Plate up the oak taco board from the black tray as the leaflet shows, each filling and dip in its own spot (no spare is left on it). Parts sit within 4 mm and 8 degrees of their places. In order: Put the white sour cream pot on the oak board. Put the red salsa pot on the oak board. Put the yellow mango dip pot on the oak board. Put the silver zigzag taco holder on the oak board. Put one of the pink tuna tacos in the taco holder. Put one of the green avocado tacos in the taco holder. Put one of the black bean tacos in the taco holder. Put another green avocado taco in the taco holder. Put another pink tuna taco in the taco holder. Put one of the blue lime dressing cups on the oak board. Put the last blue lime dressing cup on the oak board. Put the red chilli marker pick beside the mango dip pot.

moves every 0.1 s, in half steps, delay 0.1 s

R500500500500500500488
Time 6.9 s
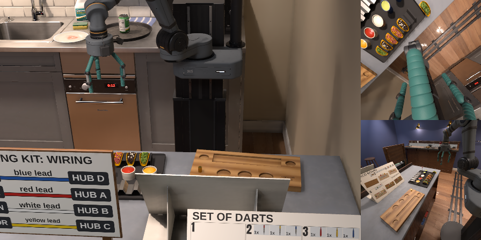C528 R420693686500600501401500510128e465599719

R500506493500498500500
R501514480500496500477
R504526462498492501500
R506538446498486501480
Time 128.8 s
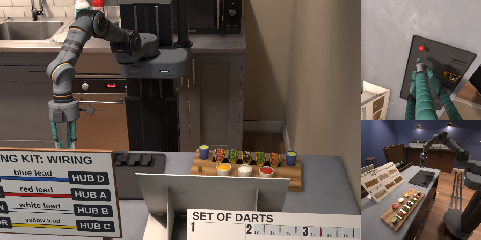C528 R393726610498598479418511557036e416627676

R445506481494500502500
R466510488
R486506493
R496502498
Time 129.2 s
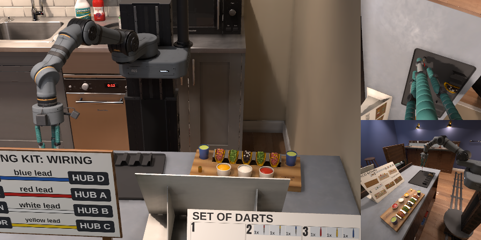C528 R382728607498597477418512556036e408635675

hold
hold
R500516500
R502530499
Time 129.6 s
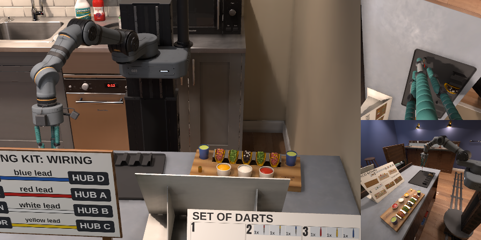C528 R382728607498597476418512557036e408635675

R502536499
R502532499
R500518500
hold
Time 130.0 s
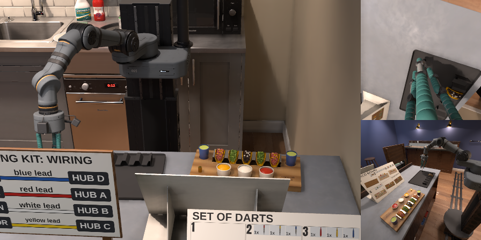C528 R382735607498597476418512557036e407639673

hold
R500500500500500500464
R500500500
hold
hold
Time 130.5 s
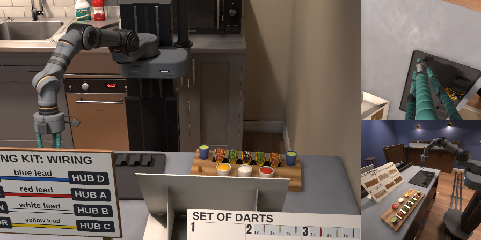C528 R382735607498597476418512557032e407639673

hold
hold
hold
hold
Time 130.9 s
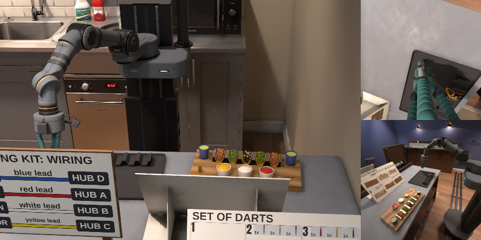C528 R382735607498597476418512557016e407639673

hold
hold
R500484500
R503464501
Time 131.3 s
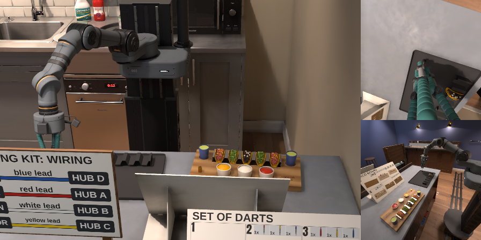C528 R382735607498597476418512557016e407639673

R511444502
R527432504
R556438506
R585452510
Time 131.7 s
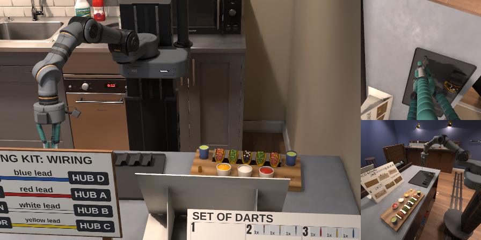C528 R385724607498597476418512557016e410632676

R600472512
R604488514
R603496512
R605498511
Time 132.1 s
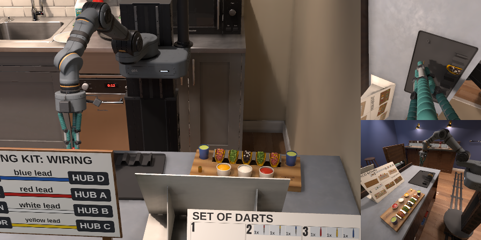C528 R405717610497597475418512556016e423621679

R606498513
R606498513
R606496513
R606498513503500501500
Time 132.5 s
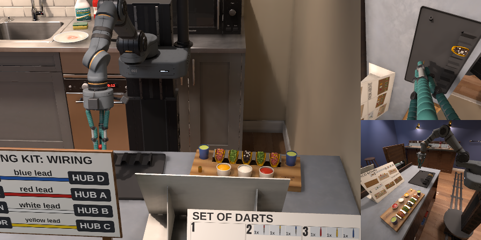C528 R428716612497597476418512557016e438615681

R604498514
R605498511
R605498511
R604498514502500499500
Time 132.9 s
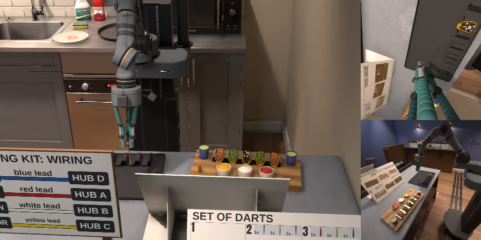C528 R451716614497597476418511557016e452613682

R606496513
R605496511
R605498511
R605498511
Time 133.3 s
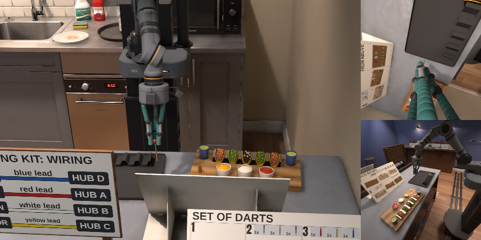C528 R474715617497597477419511557016e466612683

R606498513
R601500513
R593504512
R579510509
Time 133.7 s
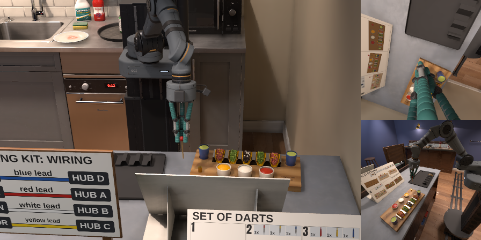C528 R496715619497597477419511557016e481614685

R554516506
R530516502
R512510500
hold
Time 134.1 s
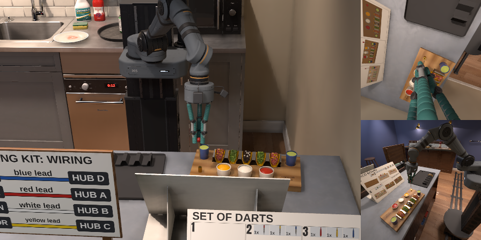C528 R509718620497597477418511557016e489618685

hold
hold
R500502500501500502500
R500506500
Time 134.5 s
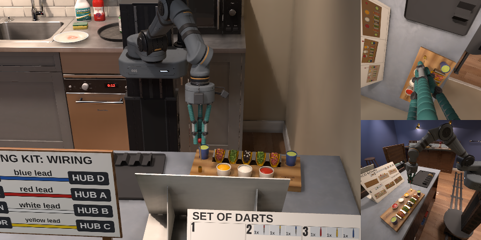C528 R509718620498597477418511557016e489618684

R500508500499500503500
R500510500498500504500
R500510500498500504500
R500510500498500504500
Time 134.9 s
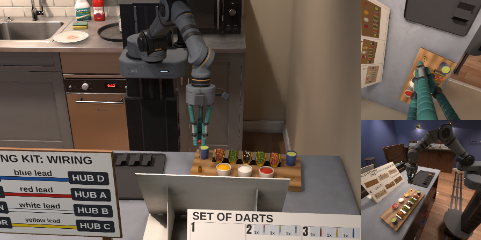C528 R509720620496597477418510557016e490619684

R500510500498500504500
R499512498
R500512500499500503500
R500510500
